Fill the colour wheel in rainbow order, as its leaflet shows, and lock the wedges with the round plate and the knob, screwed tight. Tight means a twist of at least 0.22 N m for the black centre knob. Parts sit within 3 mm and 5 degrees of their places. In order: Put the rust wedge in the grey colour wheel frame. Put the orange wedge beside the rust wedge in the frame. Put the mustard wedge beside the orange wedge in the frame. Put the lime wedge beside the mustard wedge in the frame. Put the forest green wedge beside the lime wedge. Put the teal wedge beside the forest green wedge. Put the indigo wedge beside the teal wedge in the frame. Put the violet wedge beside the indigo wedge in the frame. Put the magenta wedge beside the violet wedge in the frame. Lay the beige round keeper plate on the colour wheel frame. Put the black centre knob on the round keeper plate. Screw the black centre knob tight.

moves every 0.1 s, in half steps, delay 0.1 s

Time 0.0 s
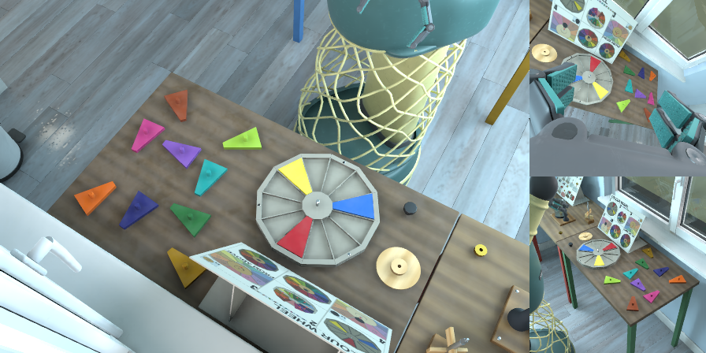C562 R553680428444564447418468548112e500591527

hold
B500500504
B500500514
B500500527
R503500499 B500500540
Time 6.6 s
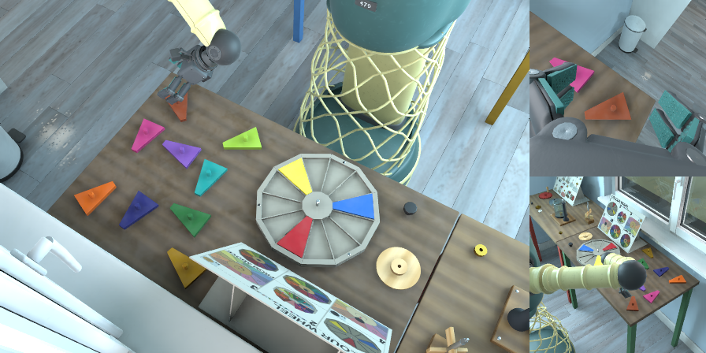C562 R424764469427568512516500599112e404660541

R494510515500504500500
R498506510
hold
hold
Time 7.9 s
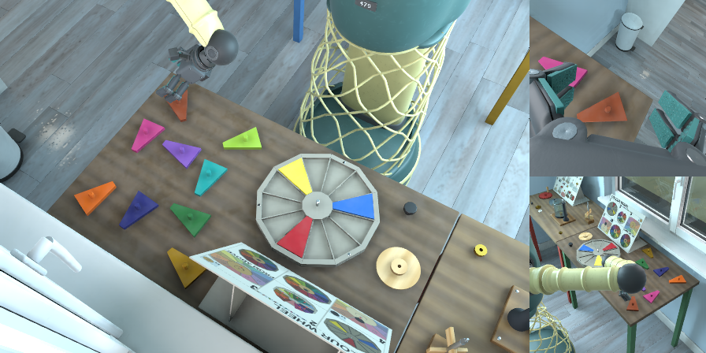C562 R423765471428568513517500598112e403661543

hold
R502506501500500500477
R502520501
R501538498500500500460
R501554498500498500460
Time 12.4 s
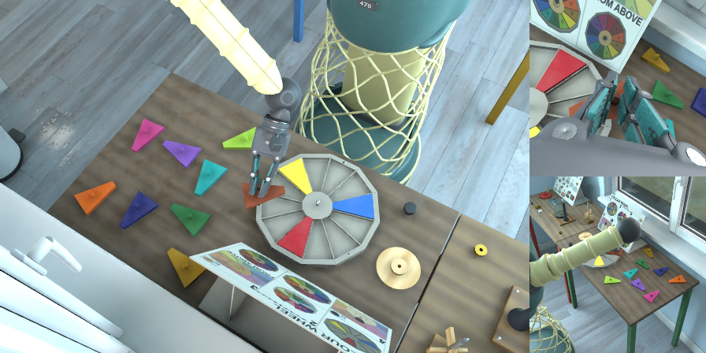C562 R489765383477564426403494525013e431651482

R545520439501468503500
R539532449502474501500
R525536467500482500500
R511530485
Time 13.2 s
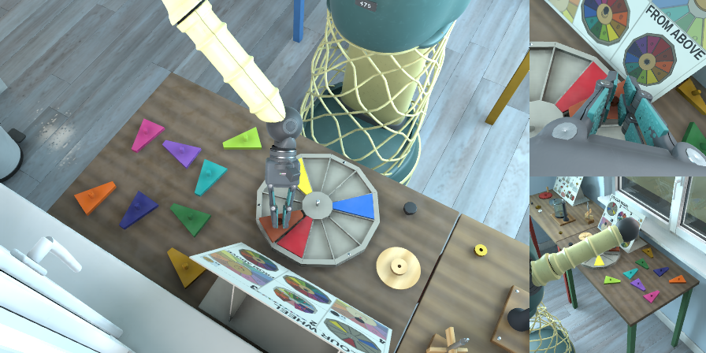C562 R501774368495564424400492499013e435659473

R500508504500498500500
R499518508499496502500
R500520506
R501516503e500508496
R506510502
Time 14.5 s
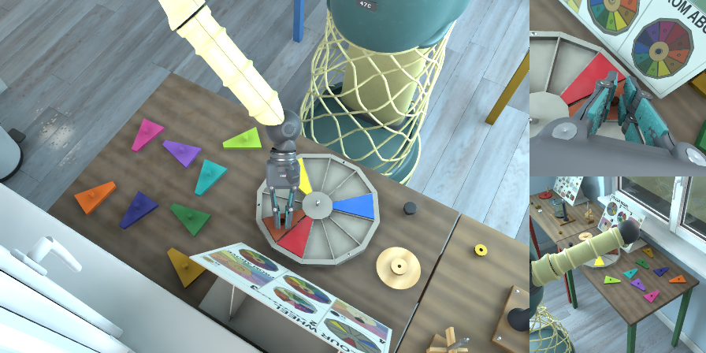C562 R502779370500567426400497497013e434662473

R503502499
hold
R500502500
R503502499500500500518
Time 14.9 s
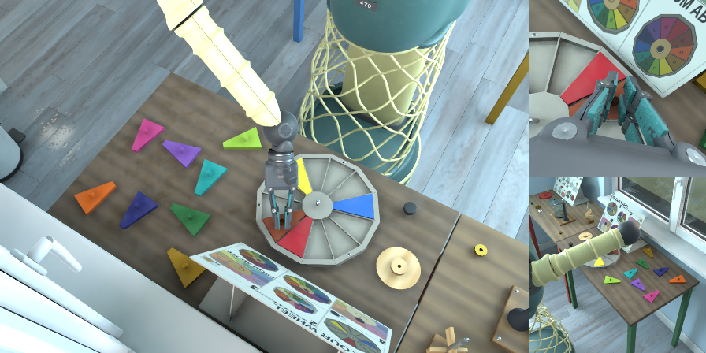C562 R502780370502568426400499497013e433662473

R502502501
hold
hold
R500496500
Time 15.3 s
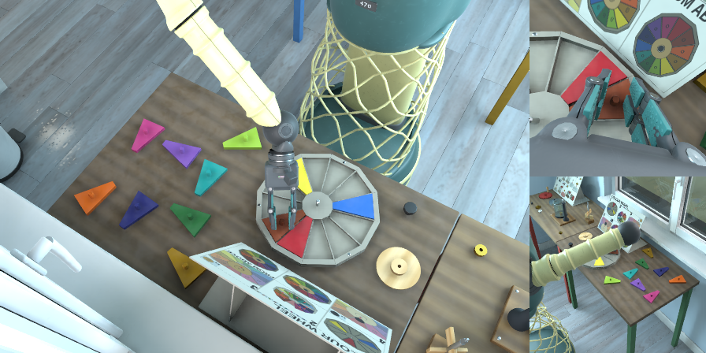C562 R502780370502568427400499497031e433663473

R501482498
R496466500
R474452504
R447450508500498500506
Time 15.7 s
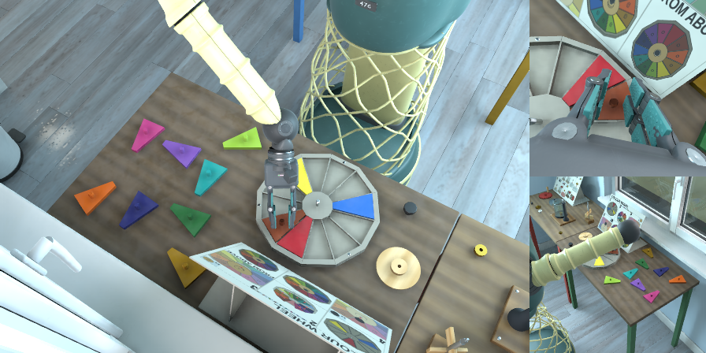C562 R501776370502568426400499497031e433659474

R421466512e469466558
R404486516498498499507e457486566
R401496514
R400500516498498499500
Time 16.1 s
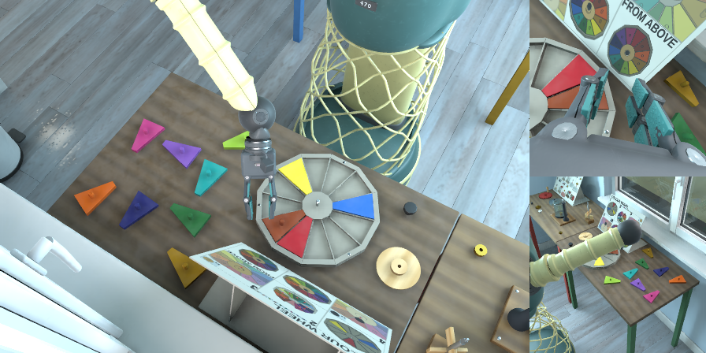C562 R483769373503567426400500496040e424653490

R399502518498498499503
R397502517497498501506
R397502517
R400502516500498500503
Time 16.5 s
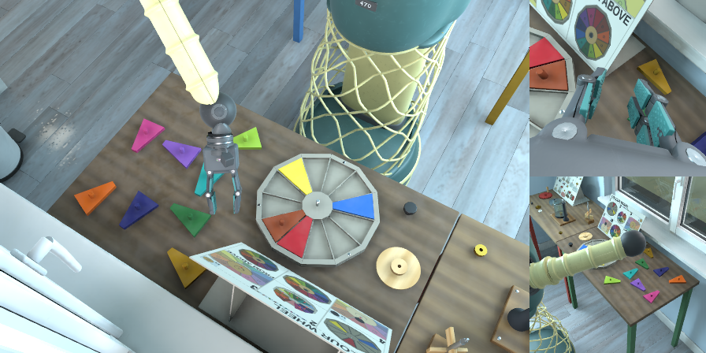C562 R461769377504566425400500494046e416655504

R400500516498498499500
R400502516498498499503
R399504518498498499500
R402502517497498501500
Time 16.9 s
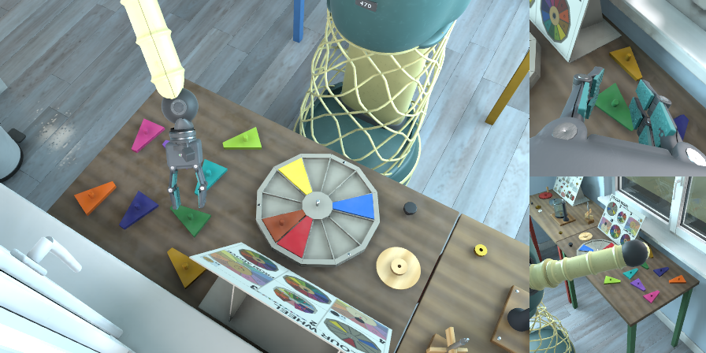C562 R439769380506565424400500492052e410658515

R402502517499498502503
R402502517500498500506
R400500516498498499500
R399502518498498499503
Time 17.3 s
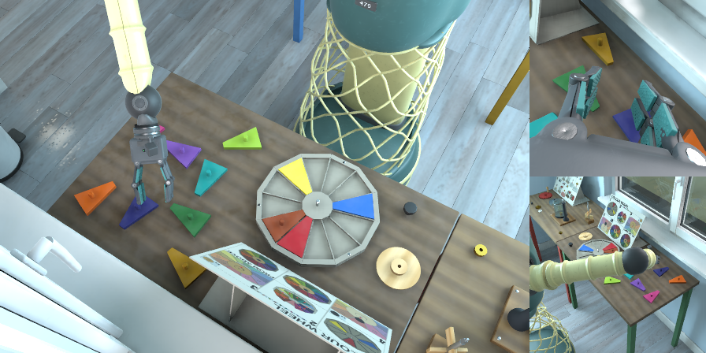C562 R420770384507564424400500491058e408659521

R400502516497498501500
R402502515497498501503
R402504517e487528521
R403502518e488528519
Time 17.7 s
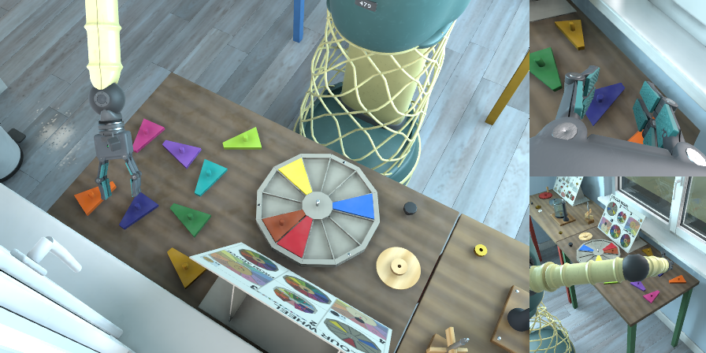C562 R397770387509563423401500489065e405663527

R411506516497498501500e491526511
R423508513497498501503e492526508
R449510509
R472512505
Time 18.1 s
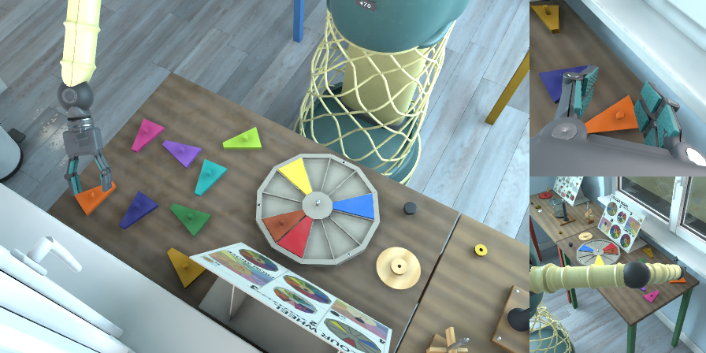C562 R378772390510562422401500487068e403669530

R488508502
hold
hold
hold
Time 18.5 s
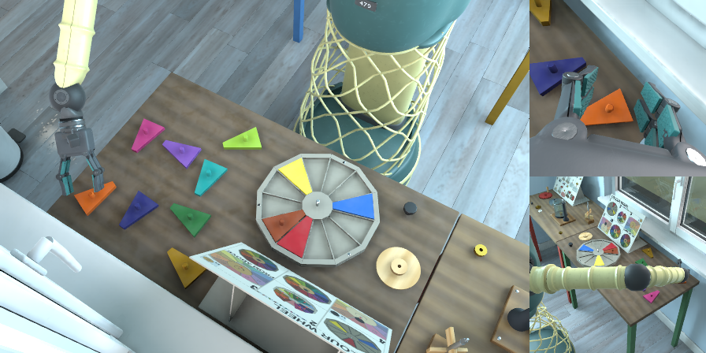C562 R373774391510562422401500487067e402671530

hold
R502512501500500500478
R502524501500500500466
R502532501
R502532501500500500480
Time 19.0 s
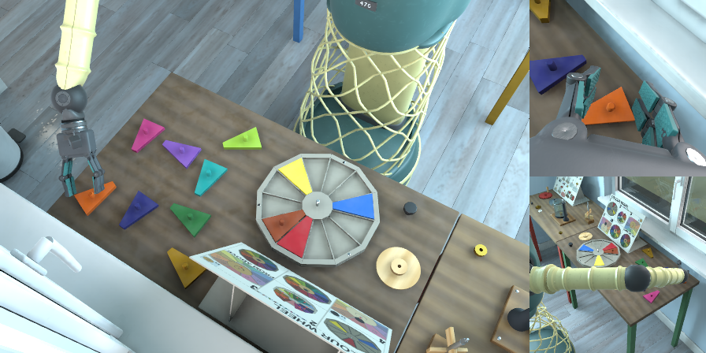C562 R374776391510562422401500487051e402673529

R502528501
R500516500
R502508501
hold
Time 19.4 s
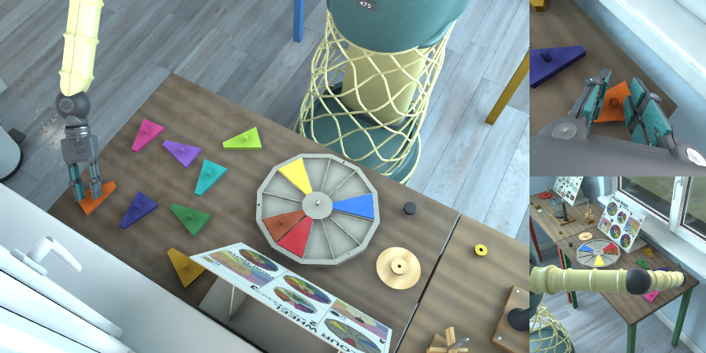C562 R374782391510562422401500487032e401678529

hold
R500498500500500500469
hold
hold
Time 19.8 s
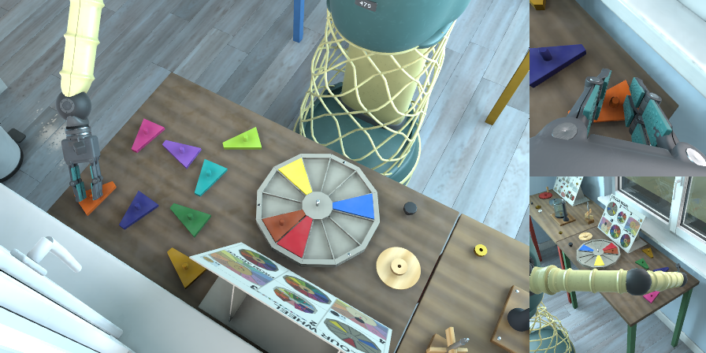C562 R374783391510562422401500487031e401678529

hold
R503496499
R503480499
R504460500
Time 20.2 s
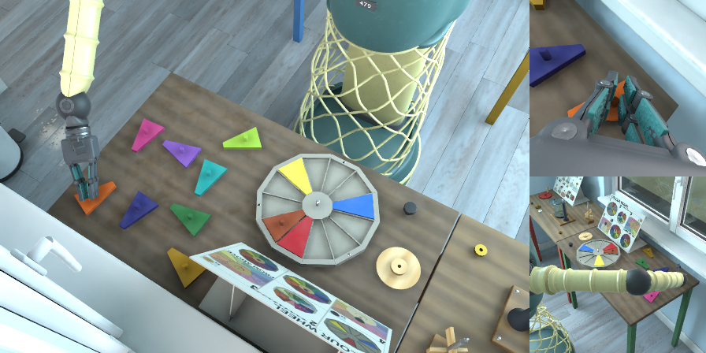C562 R374783391510562422401500487013e401678529

R514438497500502500500
R532426496500504500500
R561438495501508503500
R586460493501514503500
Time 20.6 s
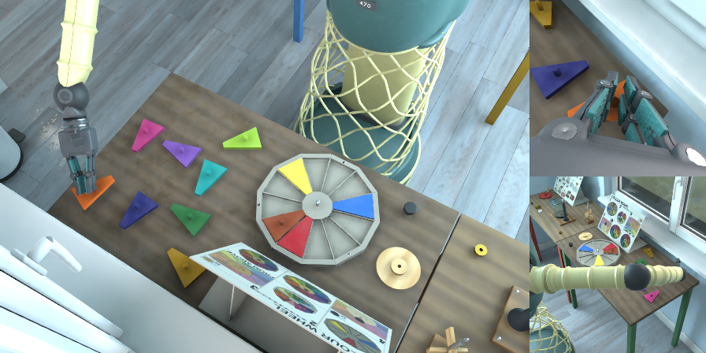C562 R377771391509561422401500489013e403668531

R602480491499516502500
R603492492499516502500
R603498494501516503500
R605498492501516503500e508488482
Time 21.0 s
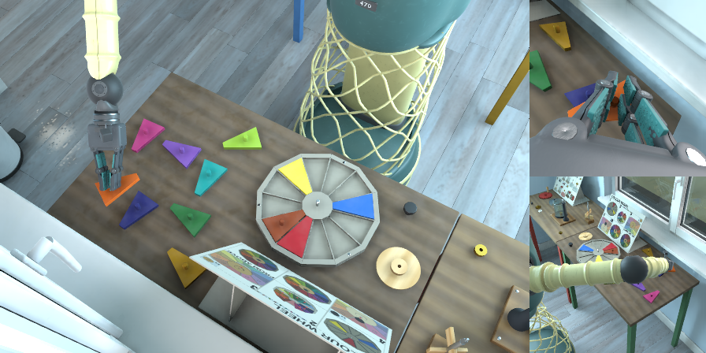C562 R397765390498561421400498500013e405660532

R605498492499514502500e508492475
R605498492499516502500e509496469
R603498492499516502500e511498459
R605500492499516502500
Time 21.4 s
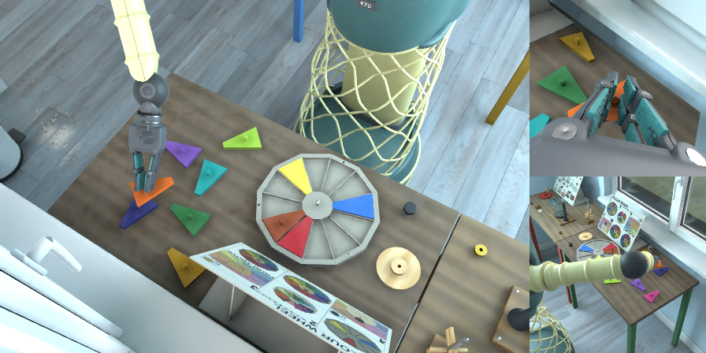C562 R419765388488561422401496513013e407657527

R605500492499516502500
R605500492499516502500
R605498492499516502500
R605500492499516502500e537494418
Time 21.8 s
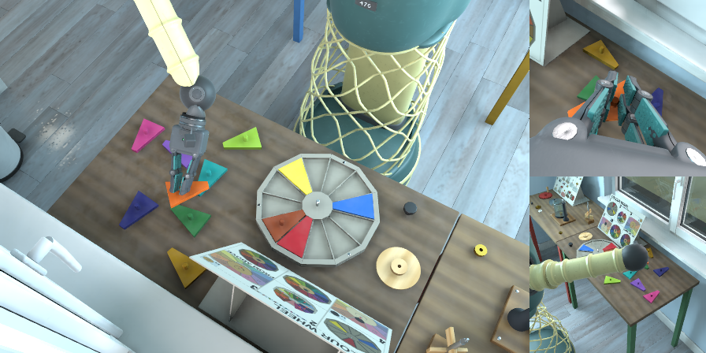C562 R445765387476561424404495526013e412657511

R603500492499516502500
R605500492499516502500
R605498492498516504500
R603500492498518504500
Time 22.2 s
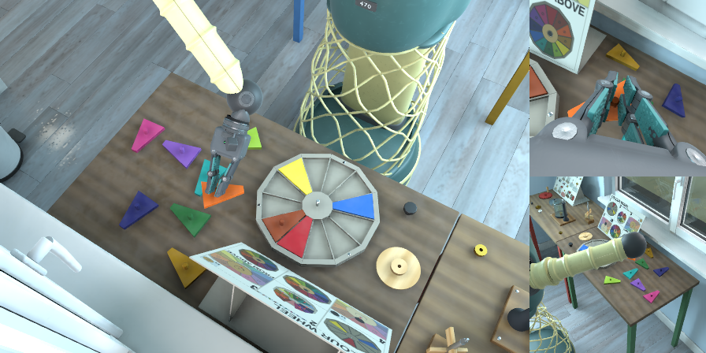C562 R464765386467560427407494537013e419657497

R601504493499516502500
R596508493499514502500
R585518495499514502500e567516413
R569530497499512502500e561526424
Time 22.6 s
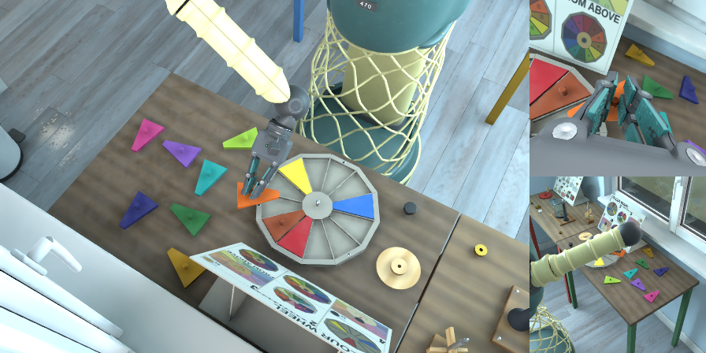C562 R486766384458559431412493548013e432659477

R543532496499506502500e536528452
R520528500e517526475
R504514500500500500500e507514490
hold
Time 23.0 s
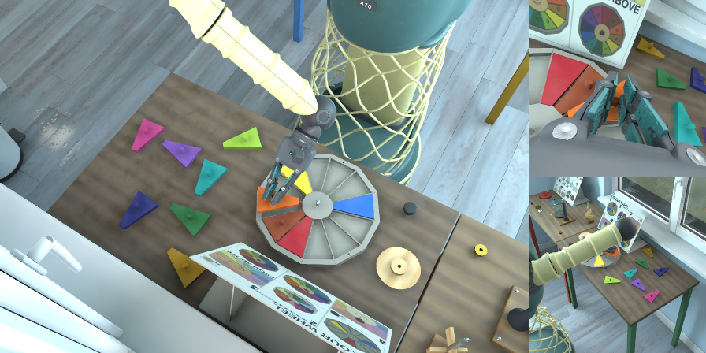C562 R496773383453558433415492553013e441664465

hold
R502500501
R499500502
hold
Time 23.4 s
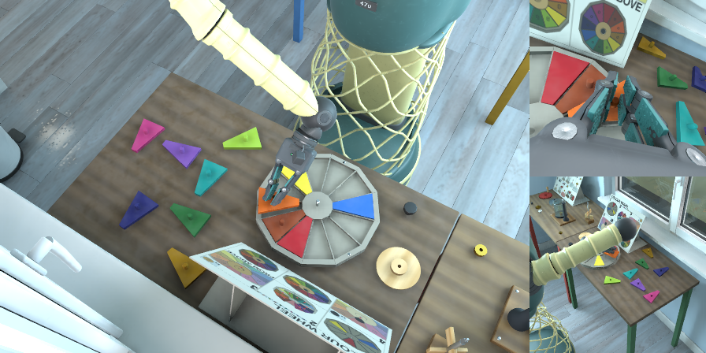C562 R497773383453558433415492553013e441665465

R497500501
hold
hold
hold
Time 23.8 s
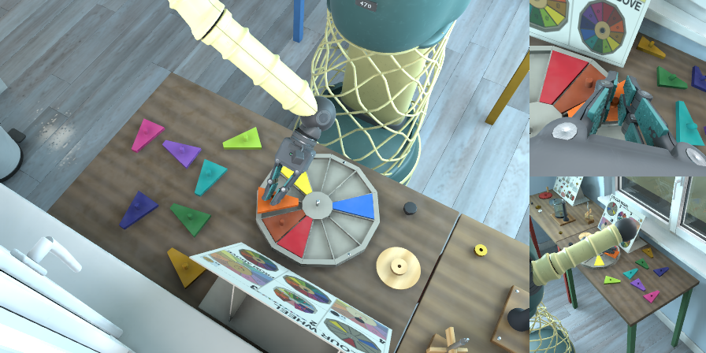C562 R496773384453558433415492552013e440665465

R502510501500502500500
R502520501
R502522501499500502500
R504516500
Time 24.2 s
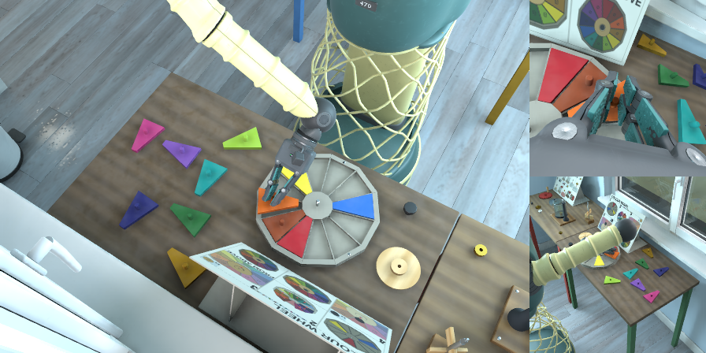C562 R496776384452558434416492553013e441667464

R506508500
R509504499
R511502500
R511500500501500498500
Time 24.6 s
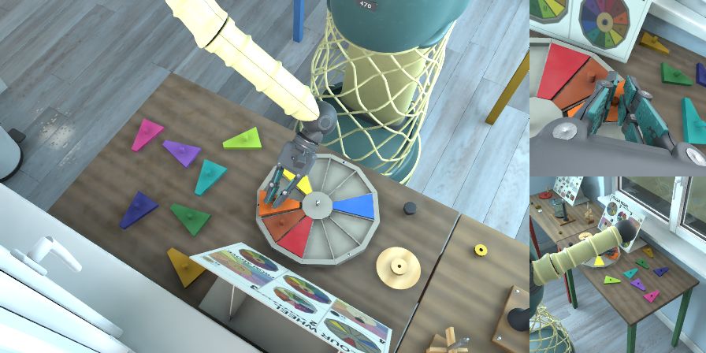C562 R497778384452557433416491553013e442669462

R504502500500500494500
R499506502500500489500
R497508501499500487500
R497508501500500489500
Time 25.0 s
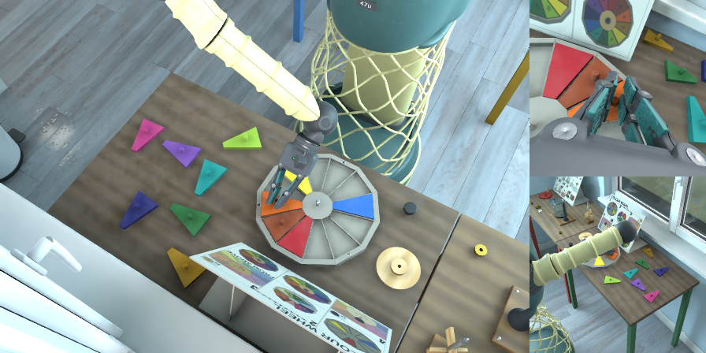C562 R498779383455559434415495553013e440670463

R499506502500500494500
R499502502
hold
hold
